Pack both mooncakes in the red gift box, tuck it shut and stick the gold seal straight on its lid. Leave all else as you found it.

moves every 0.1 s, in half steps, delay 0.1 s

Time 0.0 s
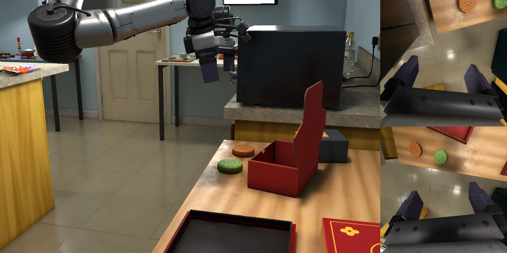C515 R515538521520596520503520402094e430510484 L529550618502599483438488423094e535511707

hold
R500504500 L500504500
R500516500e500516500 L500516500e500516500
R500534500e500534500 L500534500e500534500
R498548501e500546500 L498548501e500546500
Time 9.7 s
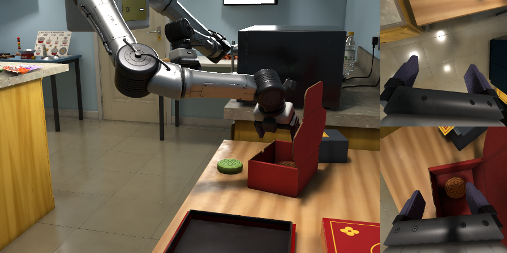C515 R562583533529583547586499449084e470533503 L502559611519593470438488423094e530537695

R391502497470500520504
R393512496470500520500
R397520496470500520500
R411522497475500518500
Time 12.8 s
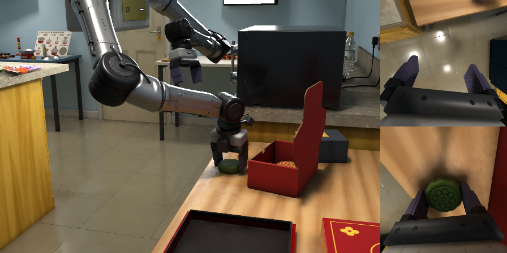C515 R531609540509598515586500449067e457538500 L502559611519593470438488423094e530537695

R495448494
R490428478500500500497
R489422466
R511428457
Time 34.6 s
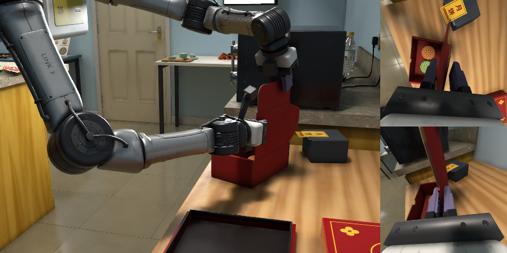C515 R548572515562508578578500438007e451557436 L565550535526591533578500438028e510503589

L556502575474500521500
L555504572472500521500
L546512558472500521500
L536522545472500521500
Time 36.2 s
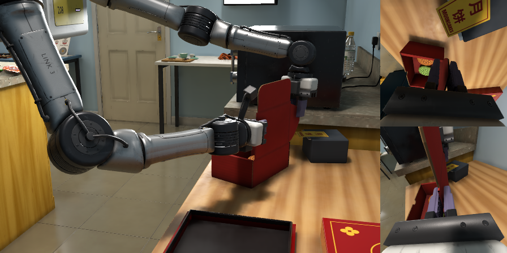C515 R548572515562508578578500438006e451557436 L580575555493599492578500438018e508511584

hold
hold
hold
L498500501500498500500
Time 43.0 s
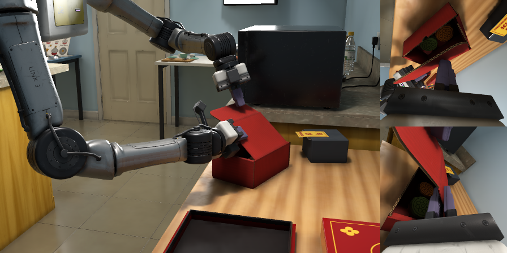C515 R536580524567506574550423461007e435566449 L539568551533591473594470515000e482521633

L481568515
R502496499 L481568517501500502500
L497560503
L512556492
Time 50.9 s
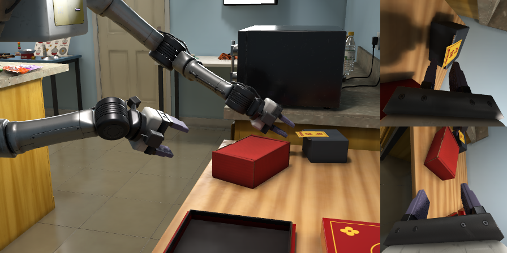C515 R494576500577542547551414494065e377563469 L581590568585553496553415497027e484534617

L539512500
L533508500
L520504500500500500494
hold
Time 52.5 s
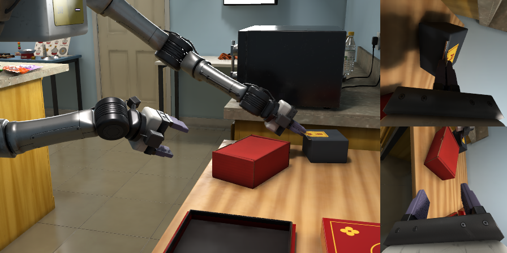C515 R494576500577542547551414494065e377563469 L591590568585553496553415498001e490532609

L513464499
L513464500
L517456499
L512452497500502500500
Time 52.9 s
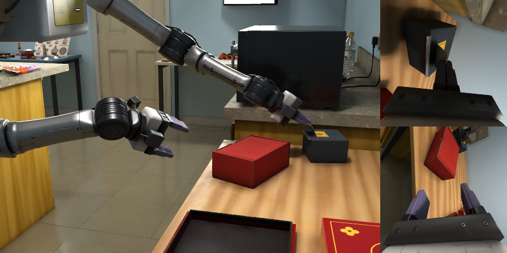C515 R494576500577542547551414494065e377563469 L595583567585553496553415498001e492528611

L484458483499512498500e502474534
L452468467499524498500e486482551
L425482457499530498500e473492556
L411488449499532498500
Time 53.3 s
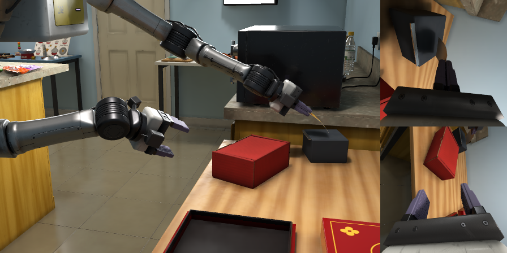C515 R494576500577542547551414494065e377563469 L592574564585552489552415493000e492524617

L404490445498534496500
L402492444501534497500
L404496445502536499500
L406502444500536500500
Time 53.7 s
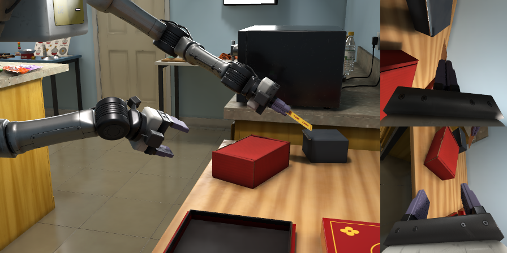C515 R494576500577542547551414494065e377563469 L572572553581551469547414482000e486524627

L406508444501534502500
L409516445502530504500
L422516454502524504500
L440514466501516502500
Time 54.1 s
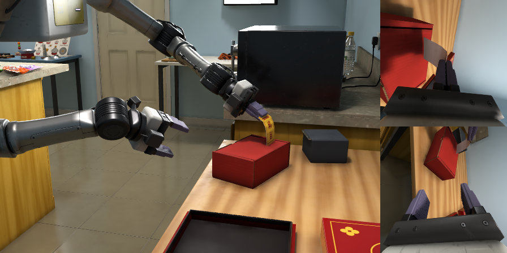C515 R494576500577542547551414494065e377563469 L553573542570552452542415470001e482524632

L466508483499508503500
hold
L500500500
hold
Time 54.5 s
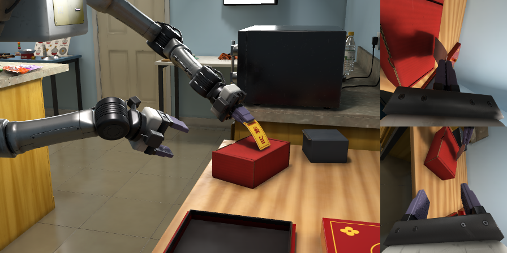C515 R494576500577542547551414494065e377563469 L544575537566553447542415467000e480525632

L500502500
L502518499
L502536499
L496542502
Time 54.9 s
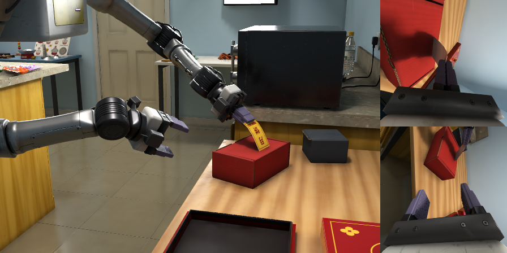C515 R494576500577542547551414494065e377563469 L544576537566553447541415467001e480526632

L494536505
L492530506e490512498
L493528508
L492526506
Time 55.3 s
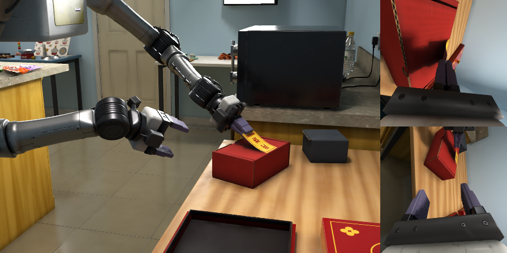C515 R494576500577542547551414494065e377563469 L543584538566553447542415467000e478530630

L494524505500500500514
L496514502
hold
hold
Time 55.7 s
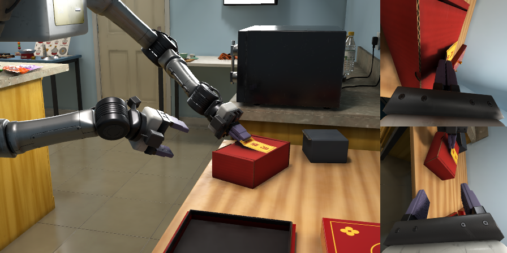C515 R494576500577542547551414494065e377563469 L542589539566553446541415467002e476532630

hold
hold
hold
hold
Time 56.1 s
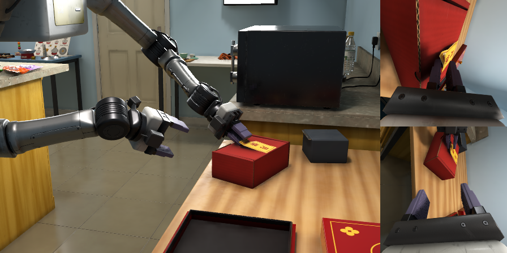C515 R494576500577542547551414494065e377563469 L542589539566553446541415467014e476532630

L495496504
L488492512
L471488524
L463486530
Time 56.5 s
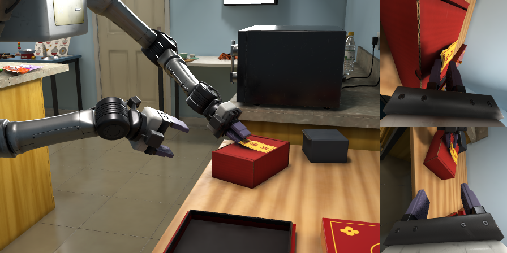C515 R494576500577542547551414494065e377563469 L541588540566553446541415467014e475532631

L474484521
L498486501
L524498480
L535516471
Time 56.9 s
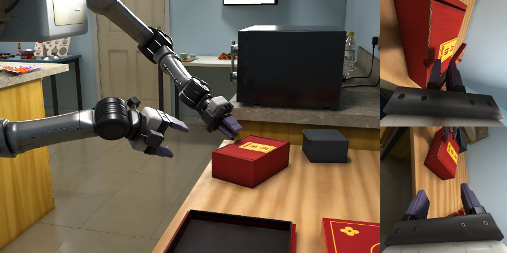C515 R494576500577542547551414494065e377563469 L536585544566553447541415467014e472530636

L523526478
L507526492
R498500501
hold
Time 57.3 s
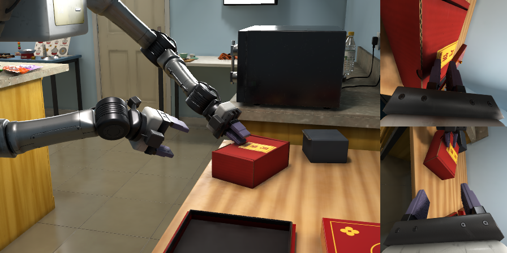C515 R494576500578542547551414494065e377563469 L541589539566553446541415467014e475533630

L501492502
L504484498
L528484479
L548496461
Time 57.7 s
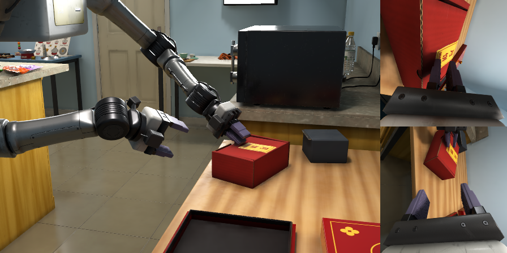C515 R494576500577542547551414494065e377563469 L541588540566553446541415467014e475532631

L540508466
L514516487
L499514503
L499504503
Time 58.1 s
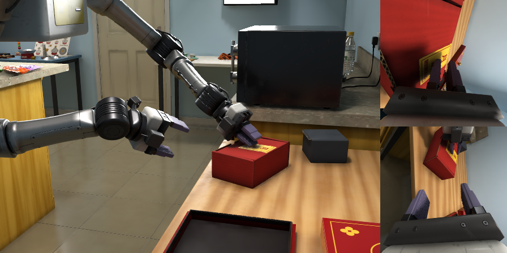C515 R494576500578542547551414494065e377563469 L548589534566553446541415467014e480533624

L499496503
L504488498
L527488481
L549496462
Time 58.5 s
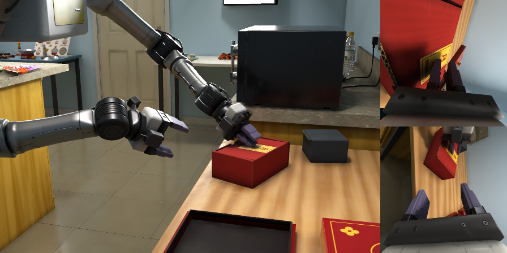C515 R494576500577542547551414494065e377563469 L548588534566553446542415467014e481532624

L540506466
L514514487
L496514502
hold
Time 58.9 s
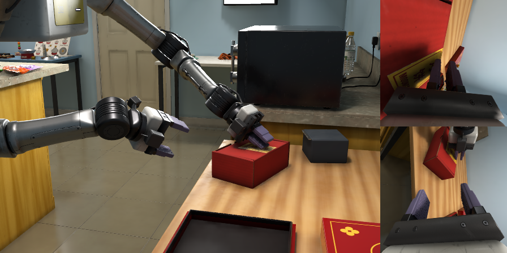C515 R494576500578542547550414494065e377563469 L555589528566553446541415467014e485532617

hold
hold
L498486501
L496464502503500501512
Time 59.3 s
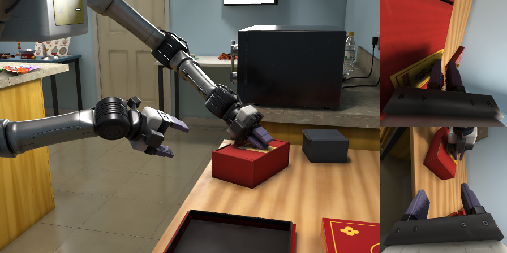C515 R494576500578542547551414494065e377563469 L555589528566553446541415467014e485533617

L487440506502498499500
L476432511504494498527e507464534
L452438520506492499500
L433446526508490498535
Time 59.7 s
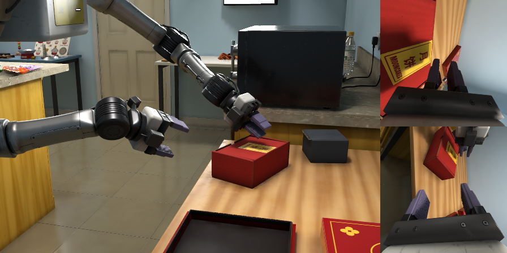C515 R494576500577542547551414494065e377563469 L552578529567553449541415466024e487527622

L419452530508490498500
L417454531508488498540
L419454530510484498540
L420454532512482497534
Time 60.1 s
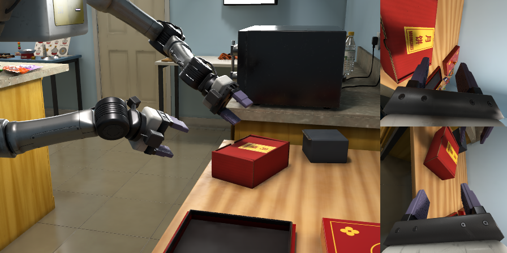C515 R494576500577542547551414494065e377563469 L537567535571556457543417465060e482524632

L419456530512482497500
L425458528512482497500e486502513
L451474518
hold
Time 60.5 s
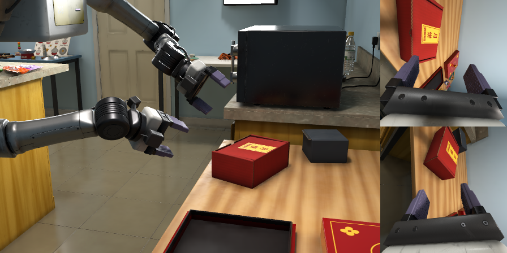C515 R494576500577542547551414494065e377563469 L520558542577557471546419463094e477524636

hold
hold
hold
hold
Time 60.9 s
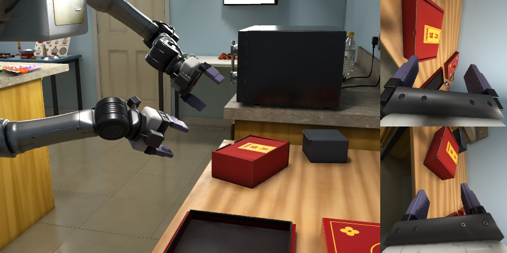C515 R494576500577542547551414494065e377563469 L518557543578557473547419463094e477524637

L536526492494508501461
L570554485489516501460
L585568483486522502460
L581570485484524503500
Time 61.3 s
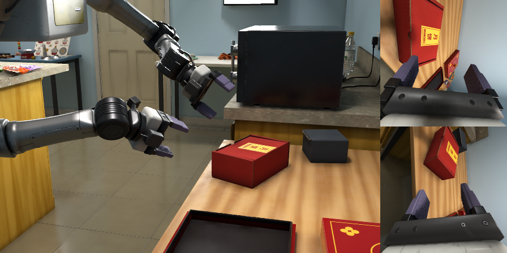C515 R494576500578542547551414494065e377563469 L527564541575556465544418464093e477524636

L577576487485522505460
L569578488486518504460
L546578490490512502460
L520574495496508502460
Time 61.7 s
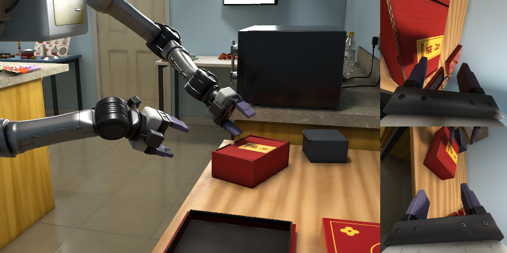C515 R494576500578542547550414494065e377563469 L543579538567553449542415467057e479526632

L504554498498504501461
L502532499
L500520500
L500510500
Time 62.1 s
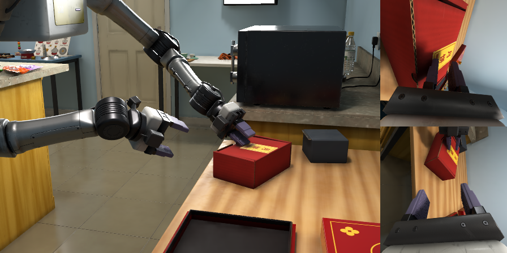C515 R494576500577542547551414494065e377563469 L544589538566553446541415467017e478532628

L499494498
L505484496
L527486477
L553494458
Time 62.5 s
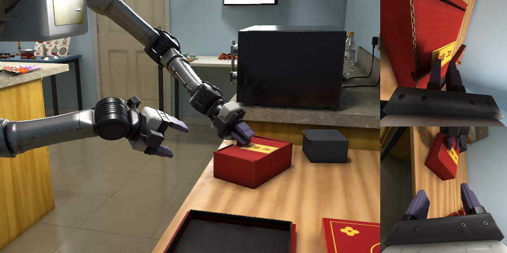C515 R494576500577542547551414494065e377563469 L545587537566553447541415467014e478531628

L567498445
L563500449
L539508469
L513514490
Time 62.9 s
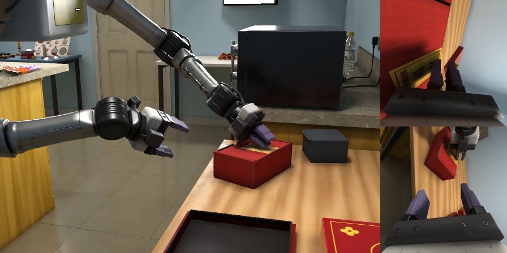C515 R494576500578542547550414494065e377563469 L558587526566553446541415467014e487531617

L498514501
hold
hold
hold
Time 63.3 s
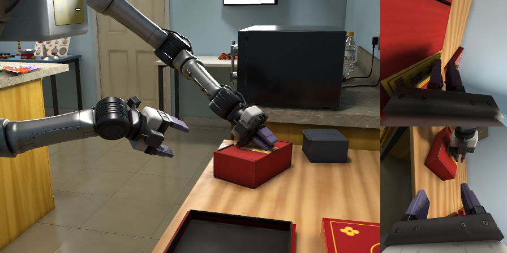C515 R494576500578542547551414494065e377563469 L558589526566552446541415467013e488531614

L498484501e512482508
L496462502501498502512
L488440508503496501500
L475434512504494500527
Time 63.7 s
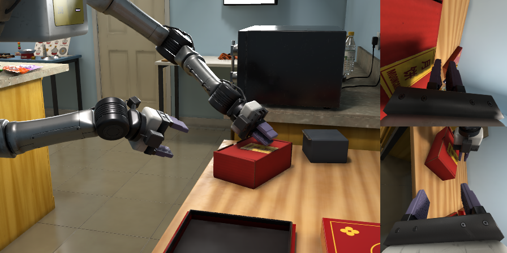C515 R494576500577542547551414494065e377563469 L558584526566553447542415467014e490528616

L452438520505492498500
L431446527507490497534
L420452532508488498500
L420454532508488498540
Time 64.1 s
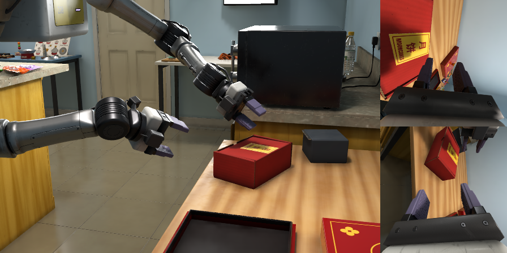C515 R494576500577542547551414494065e377563469 L546571531570555454543416466047e488523625

L420456532510486498540
L420456532512482497534e481494526
L419456530513482499500
L424458526511484499500
